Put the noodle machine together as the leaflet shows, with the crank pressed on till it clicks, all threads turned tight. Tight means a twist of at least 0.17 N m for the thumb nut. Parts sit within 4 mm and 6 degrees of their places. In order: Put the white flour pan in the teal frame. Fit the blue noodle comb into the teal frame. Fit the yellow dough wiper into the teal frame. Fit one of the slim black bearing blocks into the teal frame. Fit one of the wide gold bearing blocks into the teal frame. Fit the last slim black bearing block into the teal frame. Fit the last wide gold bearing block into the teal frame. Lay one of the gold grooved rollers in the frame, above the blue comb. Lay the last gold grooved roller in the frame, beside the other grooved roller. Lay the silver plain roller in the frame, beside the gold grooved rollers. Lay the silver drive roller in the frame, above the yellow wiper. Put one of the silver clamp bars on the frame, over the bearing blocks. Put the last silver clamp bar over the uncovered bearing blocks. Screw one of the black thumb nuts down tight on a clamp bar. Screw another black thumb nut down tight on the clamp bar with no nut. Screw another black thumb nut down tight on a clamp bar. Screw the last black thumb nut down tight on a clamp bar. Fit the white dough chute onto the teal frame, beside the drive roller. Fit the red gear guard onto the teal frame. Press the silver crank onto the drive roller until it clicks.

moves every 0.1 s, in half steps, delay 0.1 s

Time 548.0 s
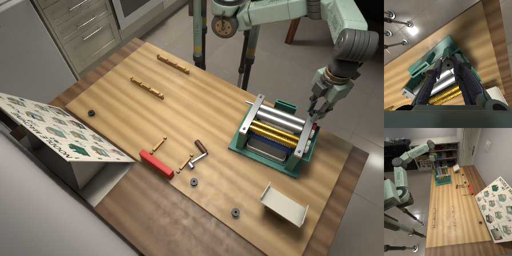C556 R587651370500600500532500405024e602614456

R500500500500620500500
R500500500500622500500
R500500500500622500500
R500500500500620500500
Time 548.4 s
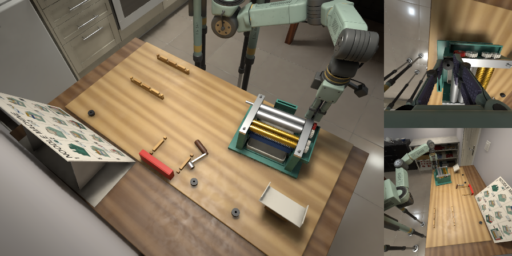C556 R587651370500600500456500410023e603619454

R500500500500620500500e501504498
R500500500500622500500
R498500499500620500500e500504497
R498500499500620500500e497494500
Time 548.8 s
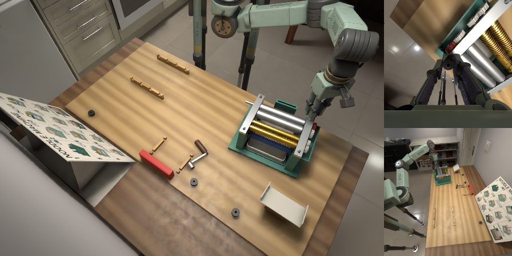C556 R587652370500600500400500490023e604621454

R498500499500620500500
R498500499500622500500e500500497
R500500500500620500500e498494499
R500500500500620500500
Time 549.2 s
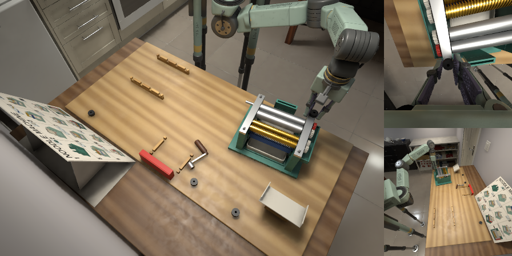C556 R587652370500600500430500571023e604621453

R500500500501620498500e500504497
R499500502501620498500e497492500
R499500502500618500500
R499500502500620500500e500500500
